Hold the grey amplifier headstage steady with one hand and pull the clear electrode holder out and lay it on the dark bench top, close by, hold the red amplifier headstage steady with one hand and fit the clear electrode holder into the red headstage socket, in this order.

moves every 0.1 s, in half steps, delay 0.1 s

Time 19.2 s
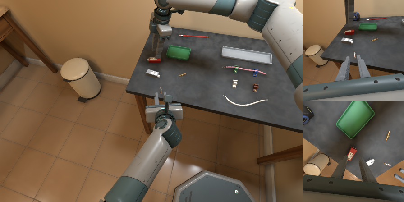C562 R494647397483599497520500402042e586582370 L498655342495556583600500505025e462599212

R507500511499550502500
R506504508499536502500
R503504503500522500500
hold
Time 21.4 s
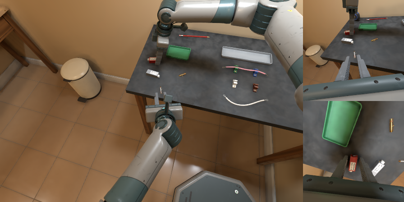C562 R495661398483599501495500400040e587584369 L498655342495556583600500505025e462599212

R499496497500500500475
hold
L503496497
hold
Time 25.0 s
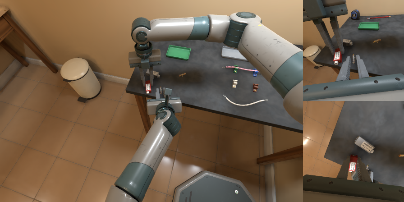C562 R483661360501599483600500505024e568595367 L499660352496556583600500505021e469602220

L503500499500500500497
hold
L501500498500500500497
hold
L499500497500500500497
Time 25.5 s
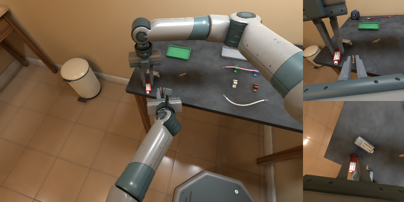C562 R483661360501599483600500505024e568595367 L499660352496556583600500505015e469602220

hold
L501500498500500500497
hold
L503500499500500500497
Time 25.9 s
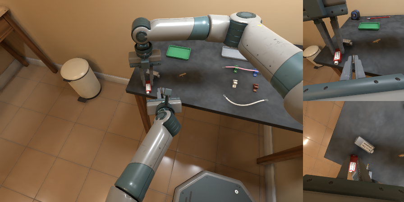C562 R483661360501599483600500505024e568595367 L499660352496556583600500505009e469602220

hold
hold
hold
L504496482
L503492467
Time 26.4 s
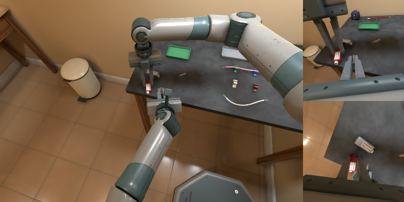C562 R483661360501598483600500505024e568595367 L499660351495556583600500505008e469602219

L498488451
L488484443
L473488449
L455492458
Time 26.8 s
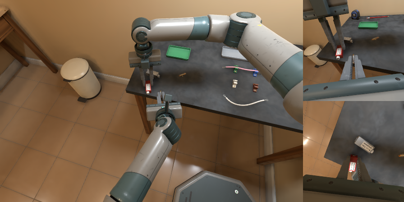C562 R483661360501599483600500505024e568595367 L497659343495556583600500505008e463602213

L443498468
L439500473
L442500478
L451500482
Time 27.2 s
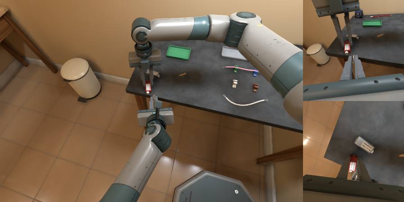C562 R483661360501599483600500505024e568595367 L488659339495556583600500505008e458600207

L470500494
L486500504
L494498511
L499498510
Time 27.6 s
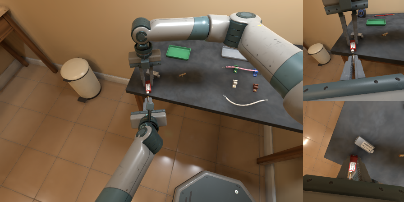C562 R483661360501599483600500505024e568595367 L484659339496556583600500505008e457599206

L500498506500498500500
hold
hold
hold
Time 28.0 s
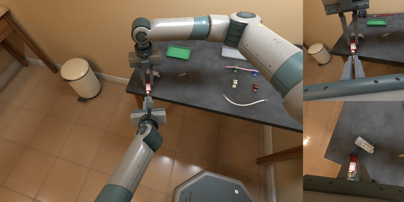C562 R483661360501599483600500505024e568595367 L484659340495556583600500506008e458599207

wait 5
L503496503
L502496507
L501496509
L499496510
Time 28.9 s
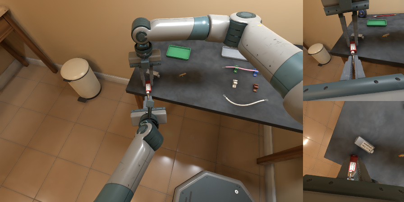C562 R483661360501599483600500505024e568595367 L484659341495556583600500506008e458599208

L499498508
L499498508
L501498509
L501496511
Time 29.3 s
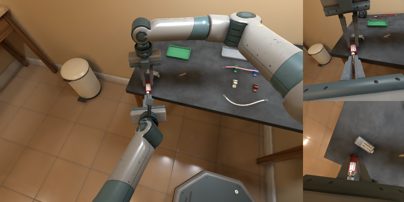C562 R483661361501599483600500505024e568595367 L484659343495556583600500506008e459598210

L501496511
L502496513
L502498513
L502498513
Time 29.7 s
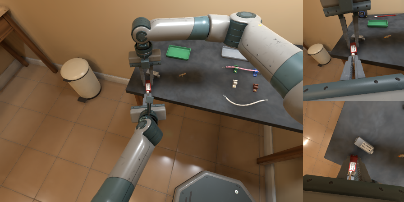C562 R483661361501599483600500505024e568595367 L483659344495556582600500506008e460597211

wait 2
L502496501
L501496498
L501496496
hold
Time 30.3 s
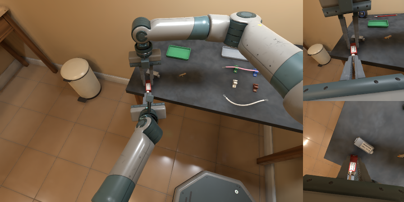C562 R483661361501599483600500505024e568595367 L483659345495556582600500506008e460597212

hold
hold
L501496496
L502496494
hold
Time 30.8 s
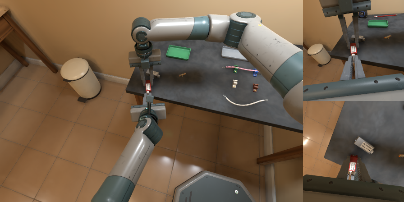C562 R483661361501599483600500505024e568595367 L483659345495556583600500506008e460597211

L502496494
hold
hold
L501498496500500500517
L503498499
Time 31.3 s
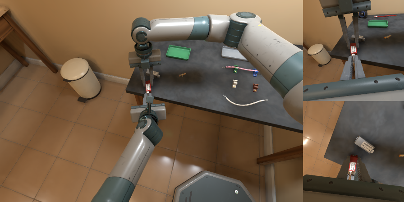C562 R483661360501598483600500505024e568595367 L483659344495556583600500506008e460598211

hold
L501496496
L501484479
L502468456
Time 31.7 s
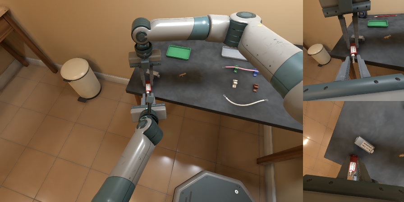C562 R483661360501599483600500505024e568595367 L484659344495556583600500506025e459597211

L505446430
R501496498 L508430414
R501480498 L507422411
R502460501500504500500 L507422422
